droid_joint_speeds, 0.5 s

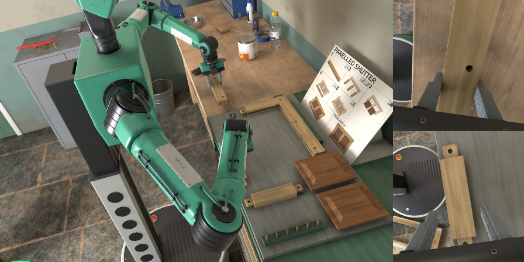R joints 53 63 -78 134 71 -67 -23, 376 -186 976, -1 34 -94, 100 1 -1, 62. L joints 75 75 -101 121 -107 71 -41, 431 381 953, 0 0 -100, 100 0 0, 45. Torso joints 765. Base. Camera 216 -1058 1870, 4 77 -64, 96 -19 -18

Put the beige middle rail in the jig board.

[-0.15, -0.15, -0.09, -0.13, -0.26, 0.09, 0.07, 0.43, 0.00, 0.00, 0.00, 0.00, 0.00, 0.00, 0.00, 0.69, 0.000, 0.000, 0.000, 0.000]
